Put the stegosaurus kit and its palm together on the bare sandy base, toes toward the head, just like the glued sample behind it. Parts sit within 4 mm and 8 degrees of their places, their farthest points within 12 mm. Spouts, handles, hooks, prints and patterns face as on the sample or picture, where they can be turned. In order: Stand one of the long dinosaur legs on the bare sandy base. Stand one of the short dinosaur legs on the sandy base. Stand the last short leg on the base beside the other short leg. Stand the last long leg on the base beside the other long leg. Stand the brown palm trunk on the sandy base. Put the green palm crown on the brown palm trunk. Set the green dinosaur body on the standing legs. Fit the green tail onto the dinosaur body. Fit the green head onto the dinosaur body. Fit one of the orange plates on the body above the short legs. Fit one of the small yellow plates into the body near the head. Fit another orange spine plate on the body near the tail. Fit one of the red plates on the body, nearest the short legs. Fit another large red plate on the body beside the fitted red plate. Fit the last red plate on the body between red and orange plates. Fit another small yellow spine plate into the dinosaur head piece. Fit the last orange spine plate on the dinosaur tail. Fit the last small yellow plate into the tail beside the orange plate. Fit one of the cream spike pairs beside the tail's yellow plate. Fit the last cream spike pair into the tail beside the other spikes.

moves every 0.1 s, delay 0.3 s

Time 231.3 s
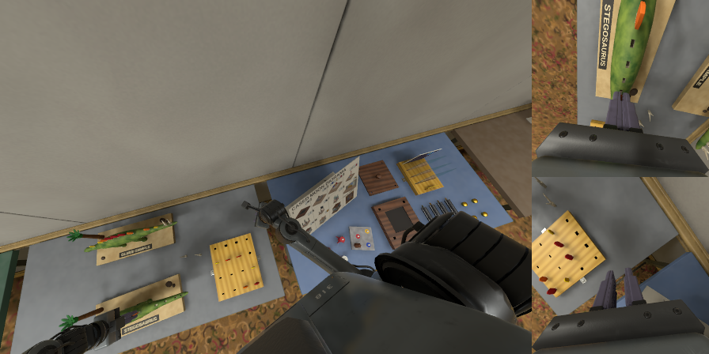C568 R486704278471596505518500598018e572646218 L368710184512599505465500594003e389586139

L500497500499500502500
L499496500498500505500
L498497499498500507500
L497499499498500508500
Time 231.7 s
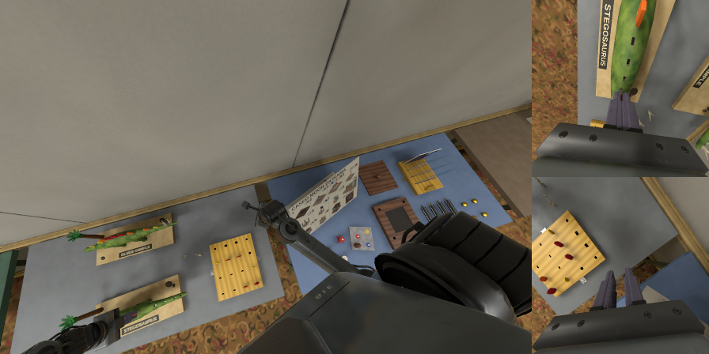C568 R486704278471596505518500598018e572646218 L368710184512599504465500594003e388586139

L497500499498500507500
L498500499498500504500
L499499500499500502500
hold
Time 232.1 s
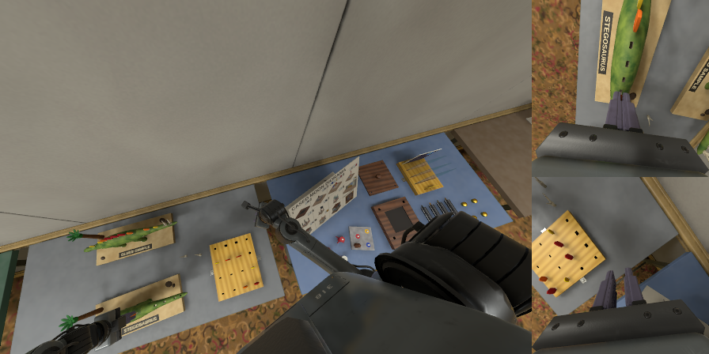C568 R486704278471596505518500598018e572646218 L367709184501600501465500594003e389584138

L500500500
hold
hold
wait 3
L499501500
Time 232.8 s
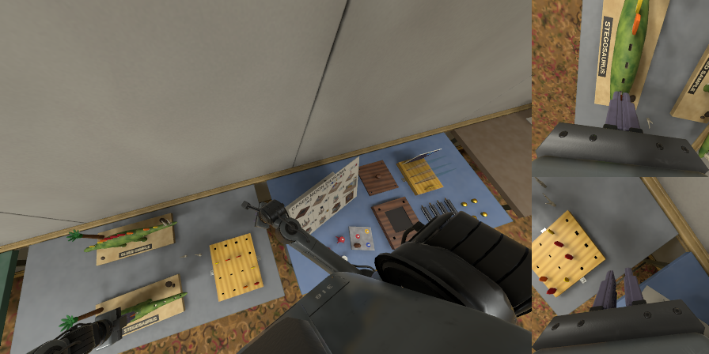C568 R486704278471596505518500598018e572646218 L367708183498600500465500594003e389584138

L499502500
L499503500
L500504500
L500504500
L501504500
L501504500
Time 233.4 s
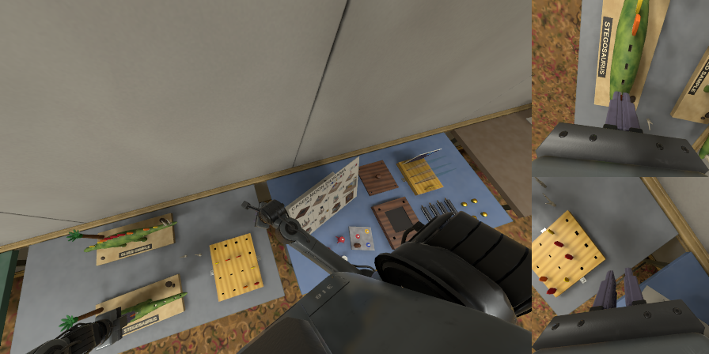C568 R486704278471596505518500598018e572646218 L366709183498600500465500594003e389584138

L501503499
L501502499
hold
hold
